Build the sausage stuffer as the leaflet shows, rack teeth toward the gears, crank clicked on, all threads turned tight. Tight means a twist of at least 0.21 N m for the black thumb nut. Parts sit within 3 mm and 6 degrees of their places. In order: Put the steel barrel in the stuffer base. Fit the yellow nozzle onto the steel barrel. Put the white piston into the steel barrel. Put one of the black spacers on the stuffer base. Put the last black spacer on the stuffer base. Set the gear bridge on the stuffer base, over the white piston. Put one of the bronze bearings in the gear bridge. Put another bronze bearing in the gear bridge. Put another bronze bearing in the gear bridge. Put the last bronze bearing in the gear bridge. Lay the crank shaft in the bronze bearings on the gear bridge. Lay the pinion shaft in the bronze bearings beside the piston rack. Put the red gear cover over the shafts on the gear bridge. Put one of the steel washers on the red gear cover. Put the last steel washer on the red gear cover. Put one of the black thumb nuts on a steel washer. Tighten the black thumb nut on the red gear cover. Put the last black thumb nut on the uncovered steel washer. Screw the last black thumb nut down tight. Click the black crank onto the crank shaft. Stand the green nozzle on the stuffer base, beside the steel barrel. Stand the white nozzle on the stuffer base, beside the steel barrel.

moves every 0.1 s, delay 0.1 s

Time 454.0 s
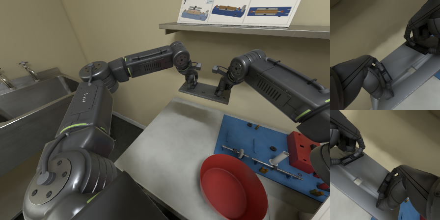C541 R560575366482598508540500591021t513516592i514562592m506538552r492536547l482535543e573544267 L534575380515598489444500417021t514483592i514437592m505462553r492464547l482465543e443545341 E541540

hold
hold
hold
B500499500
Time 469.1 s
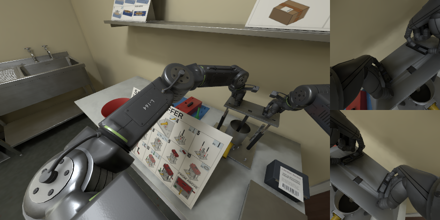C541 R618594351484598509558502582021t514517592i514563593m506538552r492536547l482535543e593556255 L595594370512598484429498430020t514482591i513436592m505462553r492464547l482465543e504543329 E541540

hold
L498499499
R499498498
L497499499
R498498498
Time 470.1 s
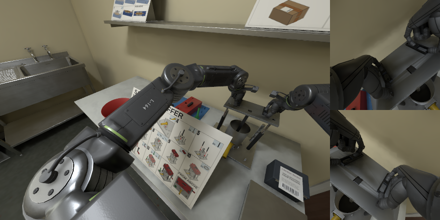C541 R618594352484598509558502582021t514517592i514563593m506538552r492536547l482535543e593556255 L595595370512598484429498430020t514482591i513436592m505462553r492464547l482465543e504543329 E541540

R500498496 L499498497
R500498497 L499498497
R500498498 L499498498
R499498499 L499498499
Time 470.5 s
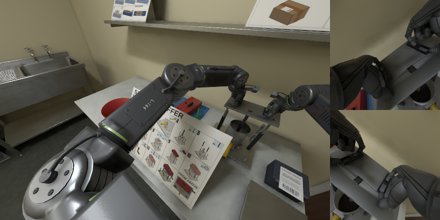C541 R619594351484598509558502581021t514517592i514563593m506538552r492536547l482535543e594556254 L595595370512598485429498429020t515481591i515435593m505462553r492464547l482465543e504543329 E541540

R499498500 L498498499
R498498500 L497498500
R497498499
L496499499
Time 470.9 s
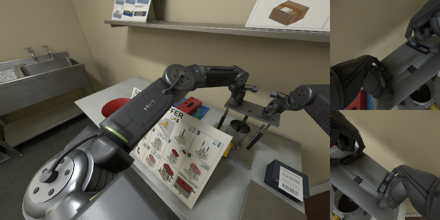C541 R619594352484598509558502581021t514517592i514563593m506538552r492536547l482535543e593556256 L595595371512598485429497429020t515481591i515435593m505462553r492464547l482465543e505544329 E541540

R496498497 L496499497
R497498496 L497498496
R498498495 L498498495
R499498496
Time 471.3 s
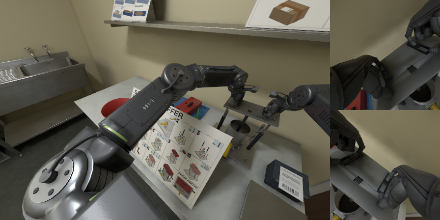C541 R618595351484598509558502581021t514517592i513563593m506538552r492536547l482535543e593556254 L595595371512598484429498429020t515481591i515435593m505462553r492464547l482465543e504543329 E541540

R499498498 L499497497
hold
L498498499
hold
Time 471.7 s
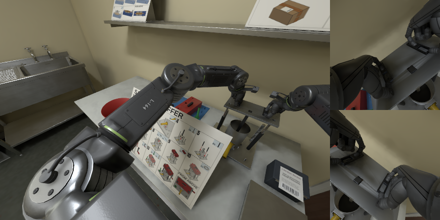C541 R618595351484598509558502581021t514517592i513563593m506538552r492536547l482535543e593556254 L595595371512598485429498429020t515481591i515435593m505462553r492464547l482465543e504543329 E541540

hold
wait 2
R499498498500499499500
hold
R499498499
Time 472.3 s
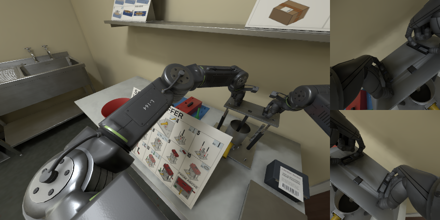C541 R618595351484598509558502582021t514517592i513563593m506538552r492536547l482535543e593556255 L595595371512598484429497429020t515481591i515435593m505462553r492464547l482465543e504543329 E541540

Rt499526484
hold
hold
hold
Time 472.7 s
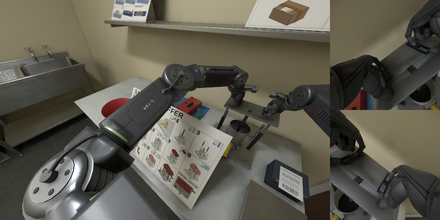C541 R619595352484598508558502582021t514517592i513563593m506538552r492536547l482535543e593556255 L595595371512598485429498429020t515481591i515435593m505462553r492464547l482465543e505544329 E541540

R499499498 L498499497
R499500498 L498500497
R499502498 L498502498
R499504498 L498504498
R499505498 L499505498
R500506498 L499505498
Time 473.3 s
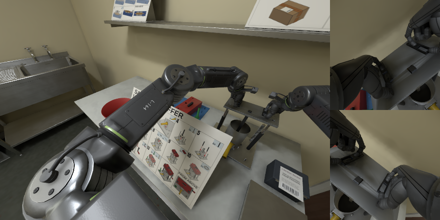C541 R618596352484598508558502582021t514517592i513563593m506538552r492536547l482535543e593557255 L595596371512598484429497429020t515481591i515435593m505462553r492464547l482465543e505544329 E541540

R500506498 L498505498
R499506498 L498505498
R499497498 L498498498
hold
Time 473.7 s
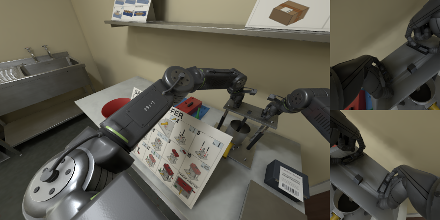C541 R619598352484598509558502582021t514517592i513563593m506538552r492536547l482535543e593558255 L595598371512598484429498429020t515481591i515435593m505462553r492464547l482465543e505545330 E541540

hold
L499496498
hold
hold
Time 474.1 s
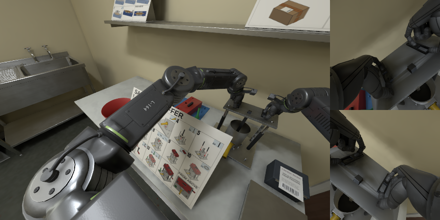C541 R618597352484598508558502582020t514517592i513563593m506538552r492536547l482535543e593558255 L595598371512598484429497429020t515481591i515435593m505462553r492464547l482465543e505545329 E541540

R500496498 L498496498
R500494498 L498494498
R500492498 L498492498
R499490498 L498490498t501475485i504529484
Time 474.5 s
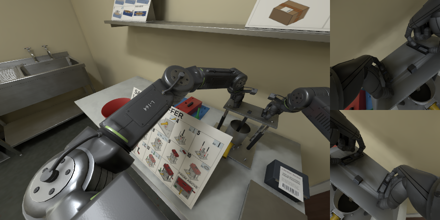C541 R619597352484598509558502582021t514517592i513563593m506538552r492536547l482535543e593558255 L595597371512598484429498429020t515481591i515435593m505462553r492464547l482465543e505545329 E541540

R499489498 L498489498
R500488498501500500500 L498489498
R500489498 L498490498
R500490498 L498491499
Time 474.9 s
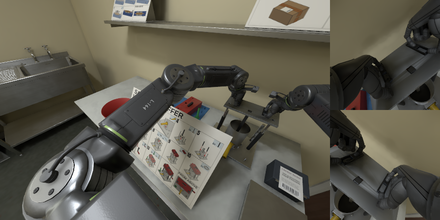C541 R618594352484598509558502582020t514517592i514563593m506538552r492536547l482535543e593557255 L595594371512598484429497430020t513481591i513435593m505462553r492464547l482465543e504544329 E541540

hold
hold
R499497497
hold
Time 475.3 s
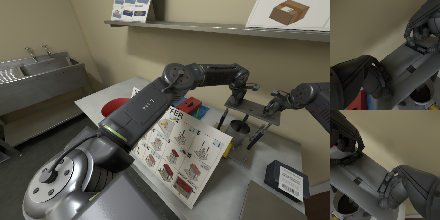C541 R619593352484598509558502582020t513518592i514563593m506538552r492536547l482535543e593556255 L595593371512598484429497430020t514481591i513435593m505462553r492464547l482465543e504543329 E541540

hold
hold
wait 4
R498497496 L497498498501501499500
R497497495501500499500 L497497497
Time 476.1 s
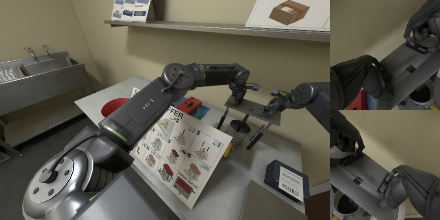C541 R619592352484598509558502582020t513518592i514563593m506538552r492536547l482535543e593556255 L595593371512598484429497430020t514481591i513435593m505462553r492464547l482465543e504543329 E541540

R497498494 L496498496
R497501494 L497500496501501500500
R498503495501500500500 L497502497
R498504496 L497503498
